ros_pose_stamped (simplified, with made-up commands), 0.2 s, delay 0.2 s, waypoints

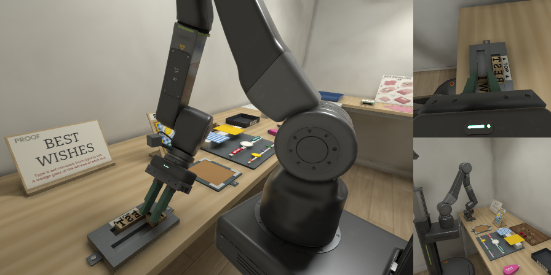R 279 219 49, -12 63 -77, 98 19 0, 24. Base. Camera -80 370 380, 71 -60 -37, -64 -77 4
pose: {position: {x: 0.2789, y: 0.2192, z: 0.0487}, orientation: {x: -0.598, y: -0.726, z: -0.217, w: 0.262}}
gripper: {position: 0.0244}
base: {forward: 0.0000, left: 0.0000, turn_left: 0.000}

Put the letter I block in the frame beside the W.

pose: {position: {x: 0.2787, y: 0.2190, z: 0.0432}, orientation: {x: -0.598, y: -0.726, z: -0.217, w: 0.262}}
gripper: {position: 0.0183}
